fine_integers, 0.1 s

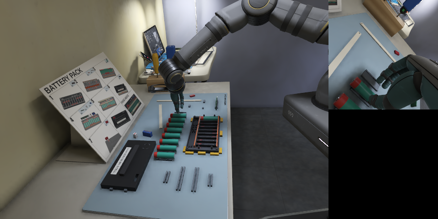R 499 -264 57, -2 -1 -100, -28 -96 1, 23, tips 13 21 105, 18 56 105, 3 58 106. Base. Camera 554 582 481, 0 -89 -45, -99 6 -12
49925,-26440,5702,30983,-4395,-234,2301,1316,2142,10458,1779,5650,10495,305,5755,10551,0,0,0

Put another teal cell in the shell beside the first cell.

50375,-26686,5365,31108,-4412,0,2319,1327,2074,10463,1777,5621,10496,309,5716,10552,7,-11,0
